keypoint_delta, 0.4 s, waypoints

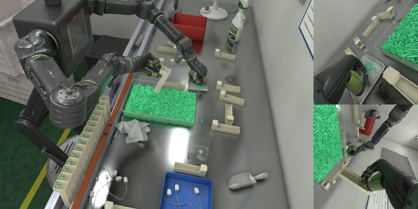R 48 636 837, 91 36 -18, 19 0 98, 0, tips 15 40 124, 23 53 125, 7 52 125, -10 43 56, -22 42 51. L 247 868 1064, 0 100 -1, -86 0 50, 0, tips 17 -37 106, 19 -56 108, 6 -44 67, -10 -41 60, -21 -40 54. Base. Camera 870, 3 69 72, 100 -4 0

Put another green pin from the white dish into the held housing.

R500500500t501510497i499495498m500494497r500499500l500500500 L504476504501500499501500499t501497499i501503499m500500500r499499499l500500500 B500500500
